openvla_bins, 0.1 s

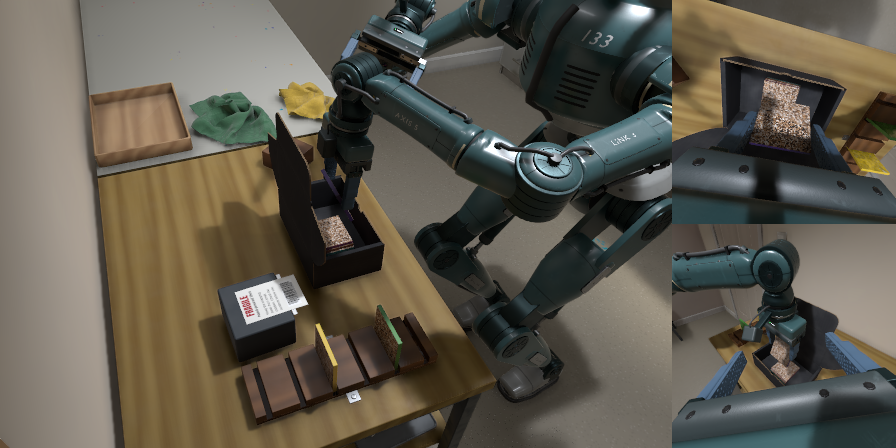R 63 -243 896, -41 83 -37, -90 -43 3, 110. L 4 -64 907, -13 74 66, 36 65 -66, 74. Base. Camera 725, 3 -72 -70

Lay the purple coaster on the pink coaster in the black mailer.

128 128 128 128 128 128 255 128 127 130 128 128 127 161 128 128 128
